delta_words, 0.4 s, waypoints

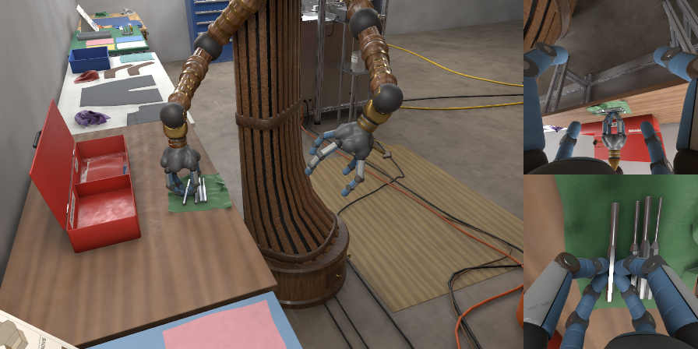R -289 728 1138, 0 100 0, 78 0 -63, 13, tips 0 -17 177, 16 4 176, 3 16 177, -15 -3 176. L 192 616 1058, -51 86 10, 45 36 -81, 160, tips 0 89 179, 90 0 179, 0 -90 179, -90 0 179. Base. Camera 1599, -2 51 86, 100 3 0

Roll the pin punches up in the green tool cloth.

R left 1 up 4 close 13t500503498i498496499m497496498r501504499 L right 0 close 1t500500500i501500499m500500500r500500499 B500500500
